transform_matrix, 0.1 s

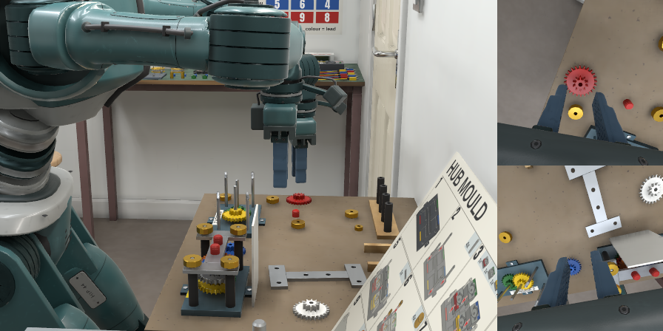R 370 -119 151, 0 0 -100, -15 -99 0, 28. L 442 187 59, 0 0 -100, 3 -100 0, 34. Base. Camera 248 -1188 485, 6 96 -28, 100 -7 -1
right matrix: 0.989 -0.151 0.002 0.370 -0.151 -0.989 -0.001 -0.119 0.002 0.001 -1.000 0.151; gripper: 0.028
left matrix: 0.999 0.032 0.005 0.442 0.032 -0.999 0.003 0.187 0.005 -0.002 -1.000 0.059; gripper: 0.034
base: 0.000 0.000 0.000

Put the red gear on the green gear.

right matrix: 0.988 -0.151 0.002 0.370 -0.151 -0.988 -0.001 -0.119 0.002 0.001 -1.000 0.151
left matrix: 0.993 0.119 0.004 0.443 0.119 -0.993 0.003 0.187 0.005 -0.002 -1.000 0.050
